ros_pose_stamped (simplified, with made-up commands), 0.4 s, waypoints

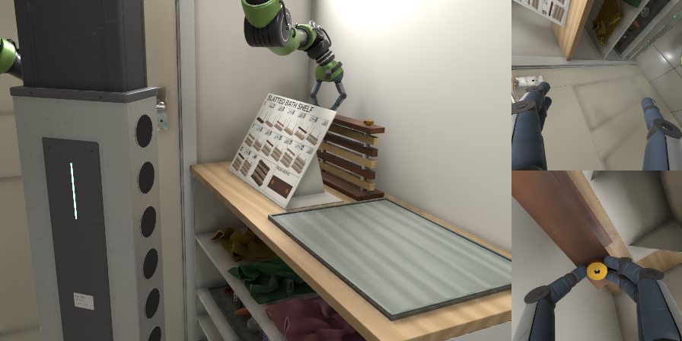R 657 -357 232, -1 1 -100, -20 98 1, 24, tips 0 -22 144, 12 19 146, -12 19 146. L 237 193 119, 75 -13 -64, -63 11 -77, 126, tips 0 75 145, 12 -74 147, -12 -74 147. Base. Camera -929 -583 475, 92 27 -28, 29 -96 2
right_pose: {position: {x: 0.6566, y: -0.3566, z: 0.2323}, orientation: {x: 0.103, y: -0.995, z: -0.006, w: 0.002}}
right_gripper: {position: 0.0238}
right_thumb: {thumb_x: 0.0000, thumb_y: -0.0219, thumb_z: 0.1435}
right_index: {index_x: 0.0115, index_y: 0.0190, index_z: 0.1460}
right_middle: {middle_x: -0.0115, middle_y: 0.0190, middle_z: 0.1455}
left_pose: {position: {x: 0.2371, y: 0.1932, z: 0.1185}, orientation: {x: -0.583, y: 0.693, z: -0.324, w: 0.271}}
left_gripper: {position: 0.1261}
left_thumb: {thumb_x: 0.0000, thumb_y: 0.0751, thumb_z: 0.1455}
left_index: {index_x: 0.0115, index_y: -0.0740, index_z: 0.1466}
left_middle: {middle_x: -0.0115, middle_y: -0.0740, middle_z: 0.1466}
base: {forward: 0.0000, left: 0.0000, turn_left: 0.000}

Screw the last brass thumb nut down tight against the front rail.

right_pose: {position: {x: 0.6582, y: -0.3566, z: 0.2325}, orientation: {x: 0.509, y: -0.860, z: 0.000, w: -0.001}}
right_gripper: {position: 0.0221}
right_thumb: {thumb_x: 0.0000, thumb_y: -0.0239, thumb_z: 0.1455}
right_index: {index_x: 0.0115, index_y: 0.0160, index_z: 0.1470}
right_middle: {middle_x: -0.0115, middle_y: 0.0171, middle_z: 0.1465}
left_pose: {position: {x: 0.2375, y: 0.1932, z: 0.1184}, orientation: {x: -0.583, y: 0.693, z: -0.324, w: 0.272}}
left_thumb: {thumb_x: 0.0000, thumb_y: 0.0752, thumb_z: 0.1454}
left_index: {index_x: 0.0115, index_y: -0.0741, index_z: 0.1465}
left_middle: {middle_x: -0.0115, middle_y: -0.0741, middle_z: 0.1465}
